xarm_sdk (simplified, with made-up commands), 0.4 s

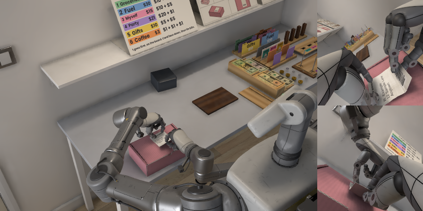R 616 -18 104, 71 0 -71, 71 0 71, 0, tips 17 42 134, 18 56 135, 7 48 68, -11 46 60. L 690 -15 96, 2 -25 -97, -8 96 -25, 14, tips 15 -30 134, 16 -73 135, 7 -47 81, -11 -43 71. Base. Camera -282 588 1198, 65 -41 -63, -55 -83 -3
right.set_servo_cartesian([615.7, -17.9, 104.0, 134.8, -0.2, 90.2])
right.set_gripper_position(0)
right.move_thumb(17.2, 42.0, 133.5)
right.move_index(18.0, 56.4, 135.1)
right.move_middle(6.9, 48.3, 67.8)
right.move_ring(-10.9, 46.4, 60.3)
left.set_servo_cartesian([690.3, -15.1, 96.2, -165.3, -0.1, -175.0])
left.set_gripper_position(114)
left.move_thumb(15.2, -30.2, 133.8)
left.move_index(16.3, -73.3, 135.2)
left.move_middle(7.1, -47.2, 80.6)
left.move_ring(-10.8, -43.4, 71.3)
base.move(0.0, 0.0, 0.0)

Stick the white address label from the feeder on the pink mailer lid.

right.set_servo_cartesian([620.5, -18.2, 107.2, 134.9, -0.1, 90.2])
right.set_gripper_position(51)
right.move_thumb(15.1, 31.4, 133.6)
right.move_index(16.0, 66.9, 135.2)
right.move_middle(6.9, 48.3, 69.8)
right.move_ring(-10.9, 44.4, 64.3)
left.set_servo_cartesian([689.7, -15.5, 88.5, -164.9, -0.3, -175.1])
left.set_gripper_position(190)
left.move_thumb(13.2, -20.9, 135.1)
left.move_index(16.1, -73.6, 135.2)
left.move_middle(7.0, -47.1, 80.6)
left.move_ring(-10.8, -43.4, 71.4)
base.move(0.0, -0.1, 0.0)
